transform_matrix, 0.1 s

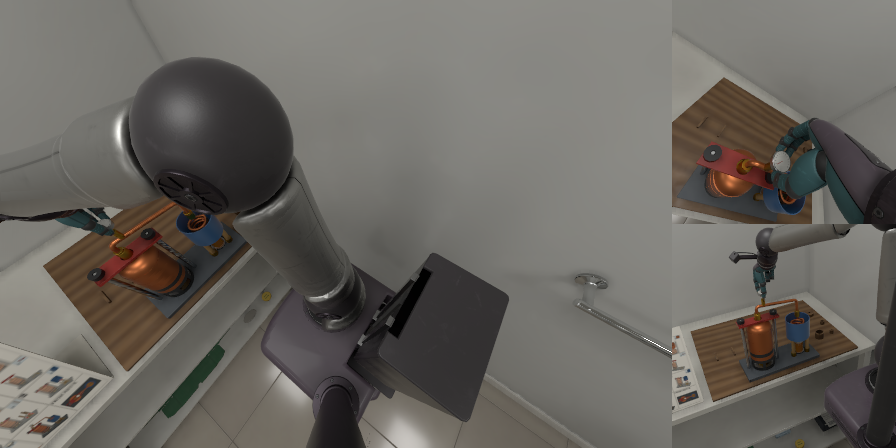R 537 187 1116, 1 0 -100, 99 -14 1, 25, tips 15 26 124, 24 66 126, 6 67 125, -10 43 56, -22 42 51. Base. Camera -19 100 1548, 30 -42 -86, -81 -58 0
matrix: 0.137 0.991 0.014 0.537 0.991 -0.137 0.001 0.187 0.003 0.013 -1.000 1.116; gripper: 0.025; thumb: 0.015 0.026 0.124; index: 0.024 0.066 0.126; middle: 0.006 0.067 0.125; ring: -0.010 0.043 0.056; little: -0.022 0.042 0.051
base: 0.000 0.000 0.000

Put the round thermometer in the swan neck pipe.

matrix: 0.136 0.991 0.014 0.537 0.991 -0.136 0.001 0.187 0.003 0.014 -1.000 1.108; gripper: 0.011; thumb: 0.017 0.049 0.117; index: 0.022 0.053 0.122; middle: 0.006 0.056 0.121; ring: -0.011 0.044 0.056; little: -0.021 0.041 0.051
